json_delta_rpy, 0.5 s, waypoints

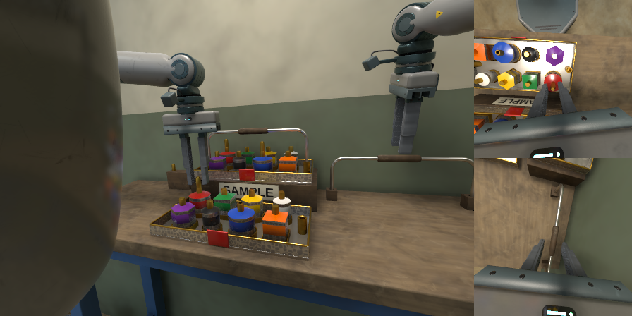R 643 -466 156, 17 -2 -99, 98 -10 17, 46. L 534 25 99, 0 -1 -100, -9 100 -1, 26. Camera 30 -207 256, 95 24 -20, 23 -97 -6

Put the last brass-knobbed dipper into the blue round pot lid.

{"right": {"position": {"x": 0.0, "y": -0.3, "z": -0.2}}, "left": {"position": {"x": 3.1, "y": 2.1, "z": 21.9}, "rotation": {"roll": 0.3, "pitch": -0.1, "yaw": 0.0}}}
